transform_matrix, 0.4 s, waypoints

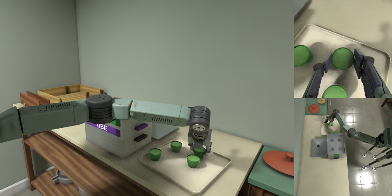R 945 -267 47, 54 30 -79, 48 -88 0, 52. Base. Camera 265 -701 485, 63 73 -27, 76 -64 2
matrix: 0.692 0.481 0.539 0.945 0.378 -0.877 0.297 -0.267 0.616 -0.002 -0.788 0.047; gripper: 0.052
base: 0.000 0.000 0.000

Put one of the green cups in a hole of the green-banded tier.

matrix: 0.693 0.480 0.538 0.945 0.378 -0.877 0.297 -0.267 0.615 -0.002 -0.789 0.062; gripper: 0.048
